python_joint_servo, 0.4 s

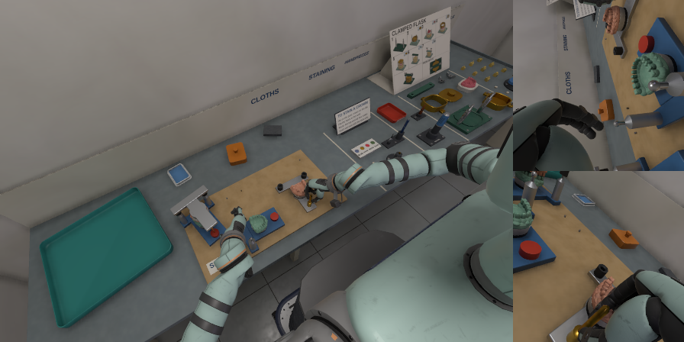R joints 27 46 -62 117 34 -67 86, 363 -99 64, -5 20 -98, 97 25 0, 2, tips 14 30 104, 14 51 105, 6 38 53. L joints 6 50 -38 129 17 -58 12, 397 200 139, 61 28 -74, -52 85 -11, 66, tips 12 0 104, 20 -78 105, 5 -78 105. Torso joints 396. Base. Camera 63 234 827, 54 -24 -80, -50 -86 -8
right.servo_j([0.472, 0.804, -1.079, 2.049, 0.597, -1.175, 1.503])
right.gripper.move(0.002)
right.move_thumb(0.014, 0.030, 0.104)
right.move_index(0.014, 0.051, 0.105)
right.move_middle(0.006, 0.038, 0.053)
left.servo_j([0.098, 0.870, -0.656, 2.254, 0.298, -1.013, 0.207])
left.gripper.move(0.066)
left.move_thumb(0.012, 0.000, 0.104)
left.move_index(0.020, -0.078, 0.105)
left.move_middle(0.005, -0.078, 0.105)
torso.move(0.396)
base.move(0.000, 0.000, 0.000)

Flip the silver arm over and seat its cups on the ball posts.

right.servo_j([0.506, 0.913, -1.020, 2.172, 0.732, -1.234, 1.510])
right.gripper.move(0.013)
right.move_thumb(0.013, 0.022, 0.104)
right.move_index(0.013, 0.057, 0.105)
right.move_middle(0.006, 0.037, 0.059)
left.servo_j([0.185, 0.729, -0.652, 2.185, 0.517, -1.133, 0.333])
left.move_index(0.020, -0.079, 0.105)
